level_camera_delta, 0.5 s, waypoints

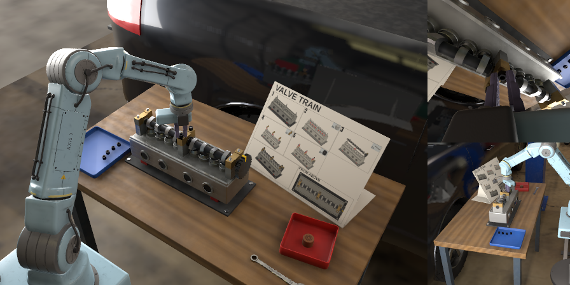R -97 837 1049, 0 100 0, -99 0 -16, 12. Base. Camera 1030, 0 64 77, 100 0 0

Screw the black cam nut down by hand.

R500500496501596499488 B500500500
